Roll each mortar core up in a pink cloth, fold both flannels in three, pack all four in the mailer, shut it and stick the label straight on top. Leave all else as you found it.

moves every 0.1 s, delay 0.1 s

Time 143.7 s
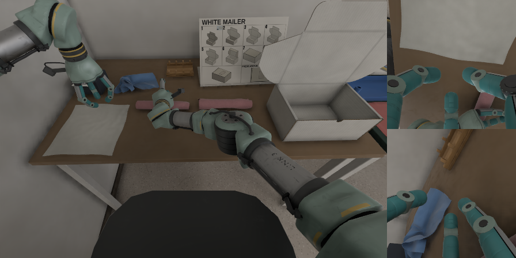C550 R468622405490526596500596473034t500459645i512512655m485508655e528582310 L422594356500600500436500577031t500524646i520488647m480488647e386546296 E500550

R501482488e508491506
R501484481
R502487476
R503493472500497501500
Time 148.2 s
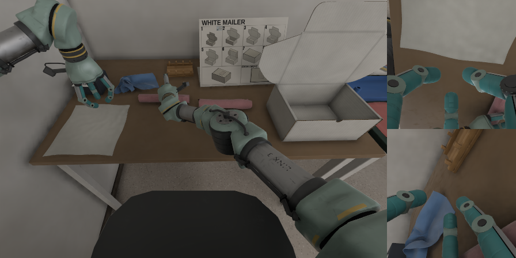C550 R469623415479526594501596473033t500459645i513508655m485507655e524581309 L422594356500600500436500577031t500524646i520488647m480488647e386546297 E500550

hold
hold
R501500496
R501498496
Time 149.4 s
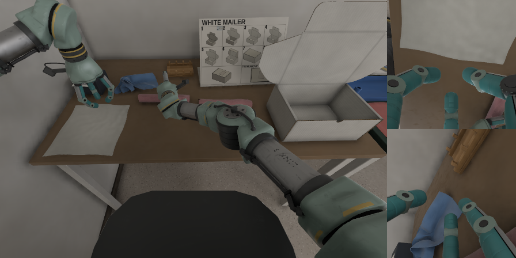C550 R469619413479525594500597474034t500459645i512512655m485508655e529579312 L422594356500600500436500577031t500524646i520488647m480488647e386546296 E500550

R508486475
R513488468
R517489464
R518490463
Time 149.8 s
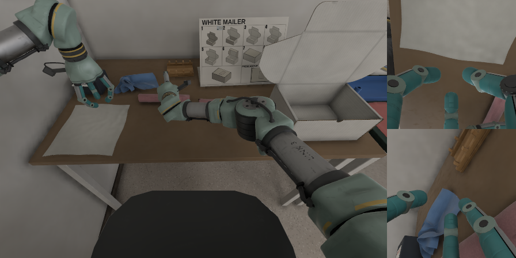C550 R471615404479525594500597474034t500460645i512512655m485508655e540576315 L422594356500600500436500577031t500524646i520488647m480488647e386546296 E500550

R516493468
R512495476
R507498486
R503498493
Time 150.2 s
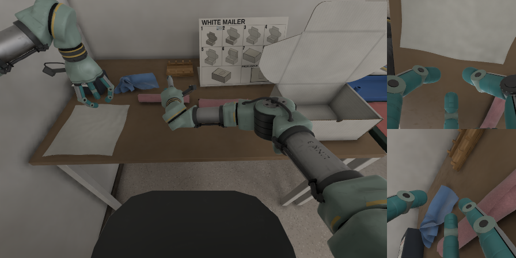C550 R476613394479525594500597474034t500460645i512512655m485508655e552577317 L422594356500600500436500577031t500524646i520488647m480488647e386546296 E500550

hold
hold
hold
R507496495499502500500t500521504 Lt500508500i508496500m492496500
R514494491497503499500t500542502 Lt500517500i515491500m485492500
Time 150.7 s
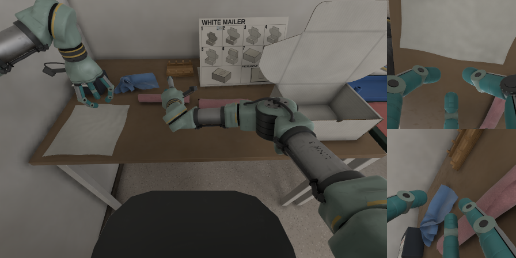C550 R477613393479525594500597474033t500460645i512512655m485508655e553577316 L422594356500600500436500576031t500524646i520488647m480488647e386546296 E500550

R522490485495505498500t500559491e516493502 L502499500t500523500i521488500m479488500
R529486482493507497500t500552483e519489503 Lt500525500i523487500m477487500
R533484480491508497500t500533483 L503500500500501500500t500526500i524486500m476486500
R534484479490509497500t500513491 L503501500t500525500i524486500m476486500
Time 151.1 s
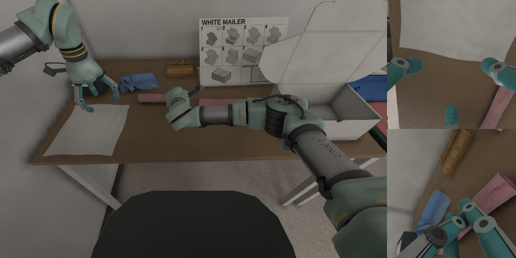C550 R485610388486532594500595468023t500524638i512512655m485508655e559575317 L422594356500600500436500577086t500552647i544475647m456475647e386546296 E500550

R535486478489508497500t500506495 L504501500t500526499i520489500m480488500
R535487479488507497500 L505502500500501500500t500516500i515491499m485491499
R537488480487506497500 L505502500500502500500
R537490480486505497500 L506503501t500503500
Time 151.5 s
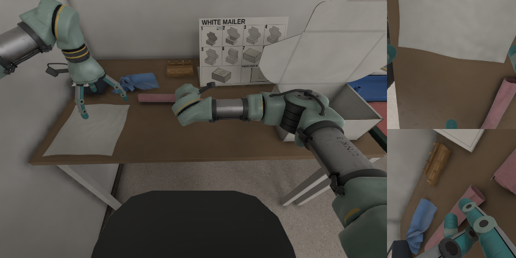C550 R497605381495545589500589455029t500533630i512512655m485508655e568572317 L423595357500600500437500577142t500581647i569460647m431460647e387547297 E500550

R537493480484504498500 L506504501500502500500m499499500
R537495481483502498500 L507505501500502500500t500501500
R535496484483501499500 L508506500500503500500
R533497485483501499500 L509507500500503500500t500499500
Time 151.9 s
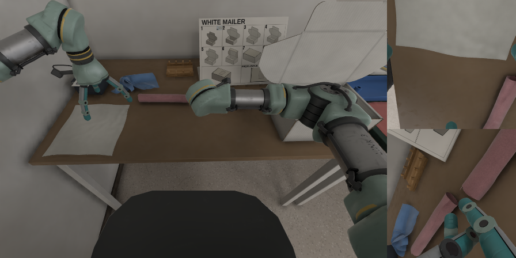C550 R510604375500561579501579439029t500534630i512512655m485508655e578567316 L425597357500600500439500579142t500583647i571459647m429459647e388548298 E500550

R531497486483501500500 L510509500500504500500
R530497487483500500500 L511510500
R529497488483500500500 L511512500501504499500
R528497489482500500500 L511512500501503499500
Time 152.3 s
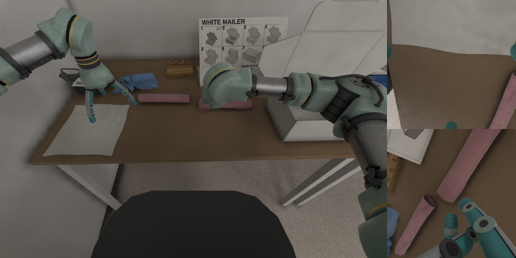C550 R521604370500576565501565424029t500534630i512512655m485508655e587561314 L428601358500600500442500581142t500582647i571459647m429459647e389550299 E500550

R526497489482500501500 L510513500500503499500
R525498489483500501500 L510513500500503500500
R526498489483500500500 L509514500500503500500
R526498489483500500500 L508514500500503499500
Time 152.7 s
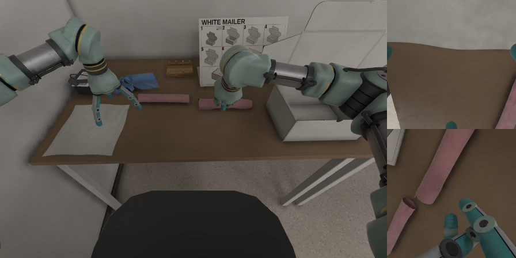C550 R530604366500588548500548412029t500534630i512512655m485508655e594556312 L432606358501600500445501584142t500582647i571459647m429459647e390553301 E500550

R526498489483500500500 L507516499
R525499489483501500500 L506517499500502499500
R524501489483500500500 L505519499
R523502489483500500500 L505520499501502499500
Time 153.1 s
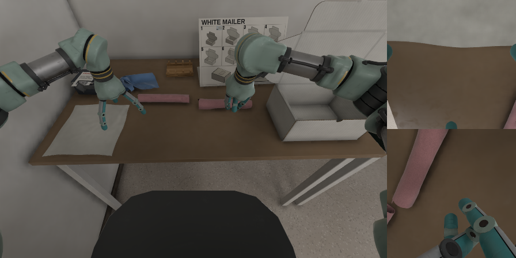C550 R538604361500596529500529404029t500534630i512512655m485508655e599552309 L434612358502600500448501585142t500582647i571459647m429459647e391557301 E500550

R523502489483500500500 L504521499
R522502490483500500500 L504522499500502499500
R518502491486500500500 L503519499
R514502493489500500500 L503515499
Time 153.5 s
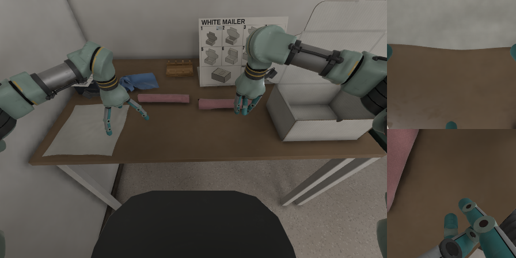C550 R546605357500600508500508400029t500534630i512512655m485508655e601550308 L435620358503600500449502586142t500582647i571459647m429459647e392562301 E500550

R508501495 L502508499
R504500497497500500500
hold
hold
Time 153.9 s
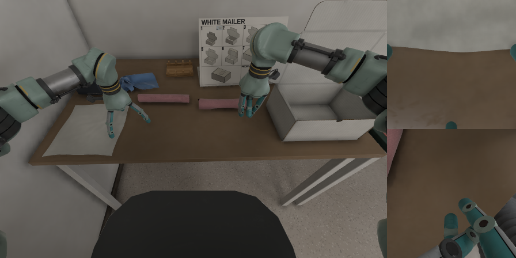C550 R549606356500600501500501400029t500534630i512512655m485508655e602550308 L436624358503600500450502586142t500582647i571459647m429459647e393564301 E500550

hold
hold
hold
L499498499
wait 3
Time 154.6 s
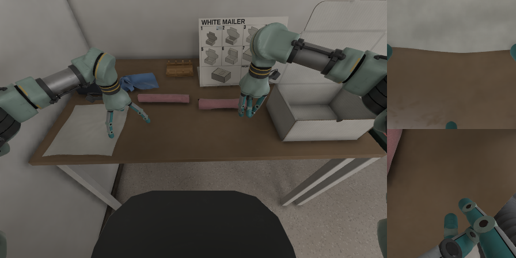C550 R549606356500600500500500400029t500534630i512512655m485508655e602550308 L435623359503600500450502586142t500582647i571459647m429459647e392564301 E500550

Rt500499501i501500500
Rt500485511i509505501m491505501
Rt500454524i529514501m473516501
Rt500425523i543521497m456526496
Rt500406505i547523491m458525492
